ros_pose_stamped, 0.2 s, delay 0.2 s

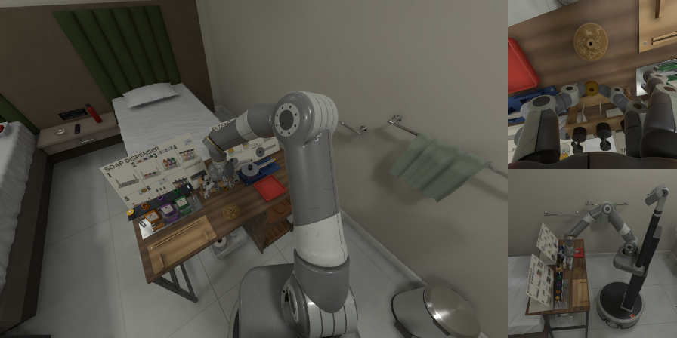R 554 249 121, 1 1 -100, -20 98 1, 21, tips 0 -24 175, 30 96 176, 0 20 178, -30 95 176. Base. Camera 19 150 823, 67 -6 -74, -8 -100 0
pose: {position: {x: 0.5545, y: 0.2488, z: 0.1207}, orientation: {x: -0.098, y: 0.995, z: 0.003, w: 0.005}}
gripper: {position: 0.0211}
thumb: {thumb_x: 0.0000, thumb_y: -0.0245, thumb_z: 0.1753}
index: {index_x: 0.0303, index_y: 0.0958, index_z: 0.1760}
middle: {middle_x: 0.0000, middle_y: 0.0199, middle_z: 0.1777}
ring: {ring_x: -0.0303, ring_y: 0.0948, ring_z: 0.1758}
base: {forward: 0.0000, left: 0.0000, turn_left: 0.000}

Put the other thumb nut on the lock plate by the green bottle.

pose: {position: {x: 0.5340, y: 0.2668, z: 0.2122}, orientation: {x: -0.054, y: 0.999, z: 0.000, w: 0.004}}
gripper: {position: 0.0064}
thumb: {thumb_x: 0.0000, thumb_y: -0.0110, thumb_z: 0.1706}
index: {index_x: 0.0303, index_y: 0.0960, index_z: 0.1757}
middle: {middle_x: 0.0000, middle_y: -0.0007, middle_z: 0.1700}
ring: {ring_x: -0.0303, ring_y: 0.0943, ring_z: 0.1758}
